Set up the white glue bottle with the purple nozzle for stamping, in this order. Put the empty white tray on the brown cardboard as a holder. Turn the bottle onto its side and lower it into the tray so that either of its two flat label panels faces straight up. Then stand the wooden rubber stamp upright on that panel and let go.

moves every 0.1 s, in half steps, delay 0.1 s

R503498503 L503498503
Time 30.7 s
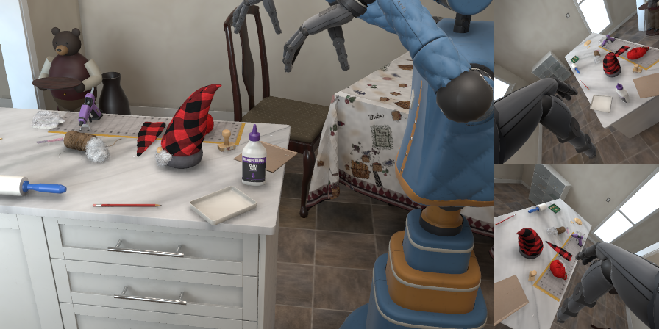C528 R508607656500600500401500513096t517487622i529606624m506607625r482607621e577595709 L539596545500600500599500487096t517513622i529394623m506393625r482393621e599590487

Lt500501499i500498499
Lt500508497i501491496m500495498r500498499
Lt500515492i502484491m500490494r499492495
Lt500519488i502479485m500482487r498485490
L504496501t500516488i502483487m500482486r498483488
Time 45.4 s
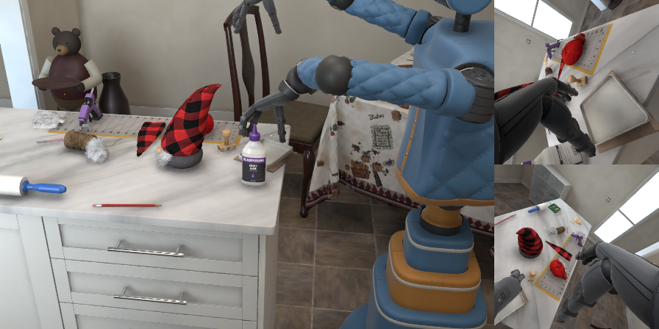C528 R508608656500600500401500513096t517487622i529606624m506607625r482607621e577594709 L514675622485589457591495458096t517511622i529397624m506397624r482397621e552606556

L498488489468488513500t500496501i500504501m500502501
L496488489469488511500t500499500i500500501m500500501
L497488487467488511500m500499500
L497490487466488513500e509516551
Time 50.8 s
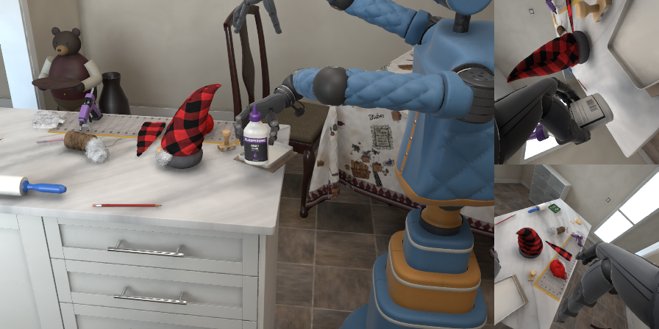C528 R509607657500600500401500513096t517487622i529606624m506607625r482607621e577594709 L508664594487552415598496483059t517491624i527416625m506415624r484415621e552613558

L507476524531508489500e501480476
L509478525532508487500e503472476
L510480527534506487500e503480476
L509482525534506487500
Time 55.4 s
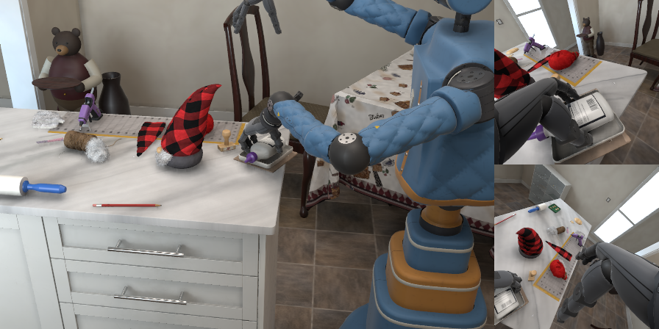C528 R508608656500600500401500513096t517487622i529606624m506607625r482607621e577594709 L515686625523594526583495445075t517499624i528408625m506408625r483408621e559641528

hold
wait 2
L504476501
L502452502500502500500
L492430506497506505500
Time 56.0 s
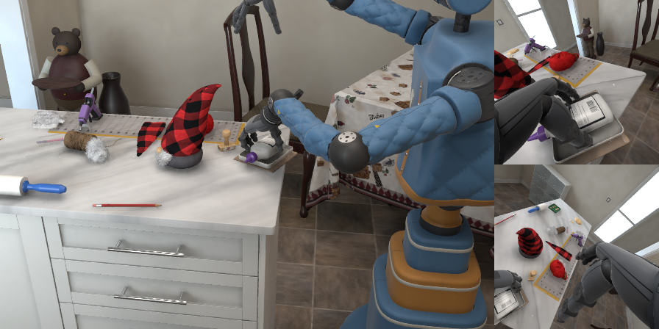C528 R508608656500600500401500513096t517487622i529606624m506607625r482607621e577594709 L515683625523594527583495445076t517500624i528408625m506408625r483407621e559641528

L481424512491512512500e480452524
L471440518488520518500
L464466523485524519500
L462482524485526521500
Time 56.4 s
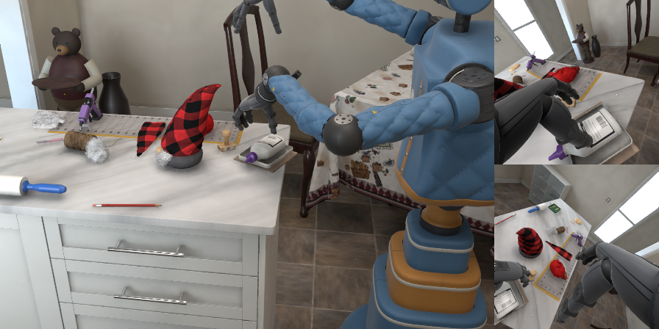C528 R508607656500600500401500513096t517487622i529606624m506607625r482607621e577594709 L510670628516597518577499436076t517500624i528408625m506408625r483407621e556632533

L462488524485526523500
L462488524484524525500
L462488524484524525500
L462490522485526523500
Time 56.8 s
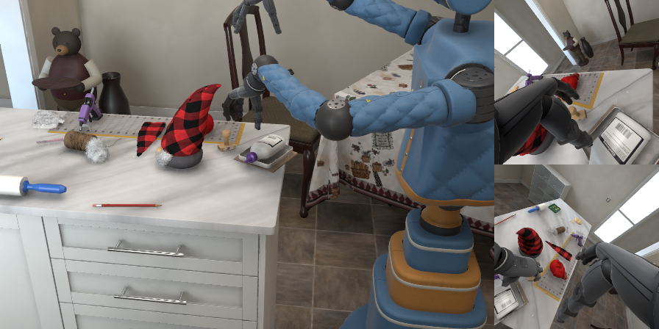C528 R508607656500600500401500513096t517487622i529606624m506607625r482607621e577594709 L500668633502600504563502422076t517500624i528408625m506408625r483407621e553628543

L462494522485526523500
L463498520485524523500
L467502519485522521500
L477516511491514514500
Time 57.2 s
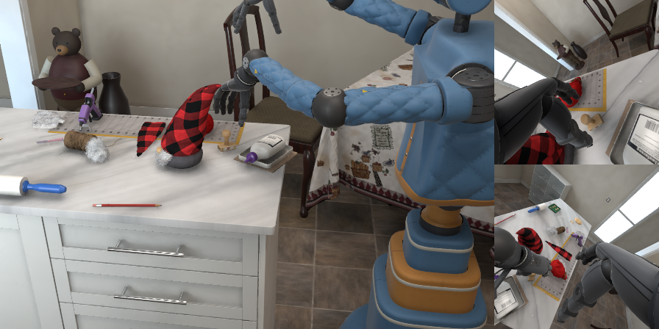C528 R508607657500600500401500513096t517487622i529606624m506607625r482607621e577594709 L491667637485599493546501411076t517500624i528408625m506408625r483407621e552625554

L489526504496506507500
L498520498
hold
hold
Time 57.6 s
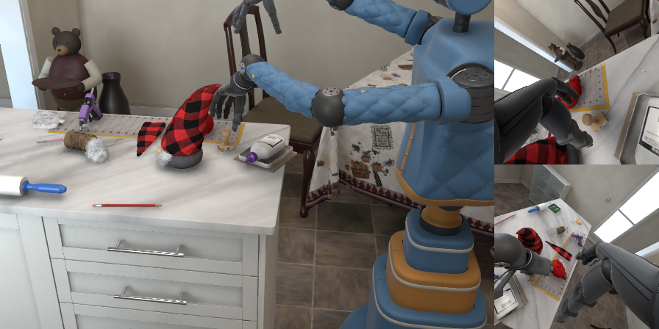C528 R508608656500600500401500513096t517487622i529606624m506607625r482607621e577594709 L488671639480597491542500409076t517500624i528408625m506408625r483407621e552627559

hold
L502498498
L500506498t500495500i499505500m500506500r501506500
L498518498t500490500i499511500m500511500r501511500
L499536496t500489500i499512500m500512500r501512500
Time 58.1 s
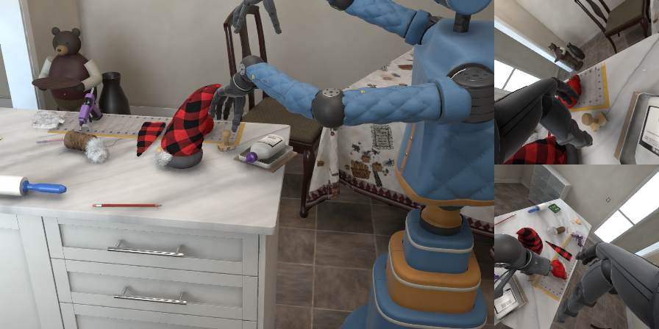C528 R508607657500600500401500513096t517487622i529606624m506607625r482607621e577594709 L487673639480597491542500409070t517497624i527411625m506411625r484411621e552627559

L497554495t500491500i500505500m500505500r500505500e504524509
L497558495t500497500i500504500m500504500r500503500
L497554495t500498500m500502500r500502500
L498542498
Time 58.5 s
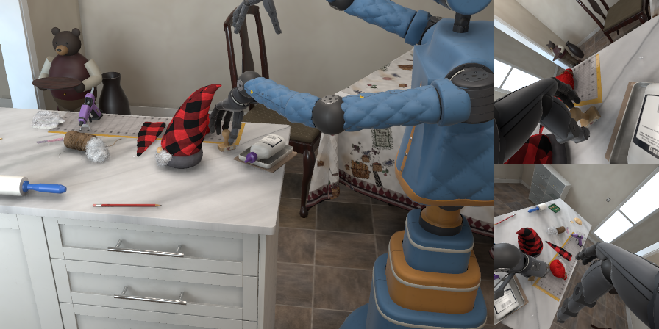C528 R508608657500600500401500513096t517487622i529606624m506607625r482607621e577594709 L486684638480597491542500409051t517487624i527420625m506420625r484419621e553632559

L500530498t501489499i499507499m500504499
L500518498t500499500i500501500m500501500
Lt500501500i500498500m500499500
hold
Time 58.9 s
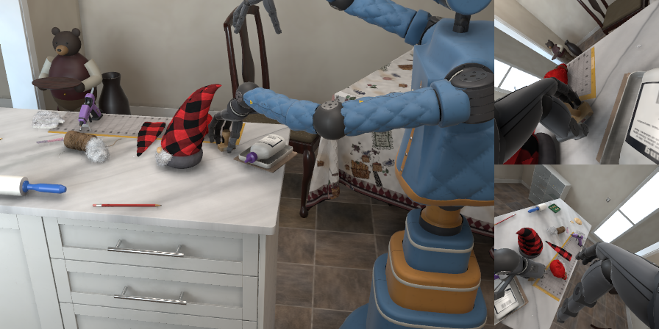C528 R508607656500600500401500513096t517487622i529606624m506607625r482607621e577594709 L485691638480597491542500409043t517483624i526425624m506423624r485421621e554636561

hold
Li500496500
Lt500495500i500504500m500505500r500505500
hold
Lt500495500m500505500r500505500
